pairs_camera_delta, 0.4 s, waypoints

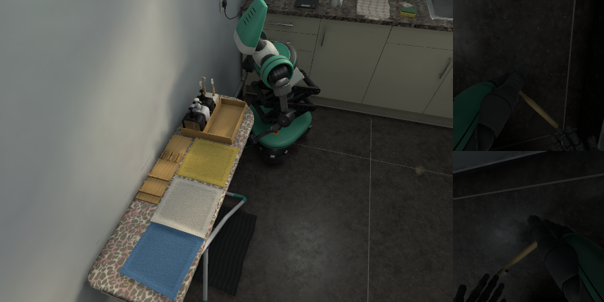R 77 -169 2380, 33 85 -41, -18 48 86, 30, tips 56 104 74, 27 144 97, 4 155 100, -18 145 97, -40 123 85. L 110 -92 2312, -33 -51 79, 0 -84 -54, 27, tips 55 -104 75, 26 -141 101, 5 -151 105, -17 -142 102, -40 -123 85. Base. Camera 1903, -5 -65 -76

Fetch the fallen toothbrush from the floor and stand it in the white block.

R: position x=+1 y=+0 z=-2 rotation rx=-0.3 ry=+0.0 rz=+0.0 grip=-2 thumb thumb_x=+0 thumb_y=+0 thumb_z=+0 index index_x=+0 index_y=+0 index_z=+1 middle middle_x=+1 middle_y=-4 middle_z=+4 little little_x=+0 little_y=+0 little_z=+0 | L: position x=-1 y=-1 z=+0 rotation rx=+0.6 ry=-0.2 rz=+0.2 grip=-2 thumb thumb_x=+0 thumb_y=+0 thumb_z=+1 index index_x=+0 index_y=+1 index_z=+0 middle middle_x=+0 middle_y=-2 middle_z=-3 ring ring_x=+0 ring_y=-3 ring_z=-4 little little_x=+0 little_y=+0 little_z=+0 | base forward=-57 left=+53 turn_left=-7.6
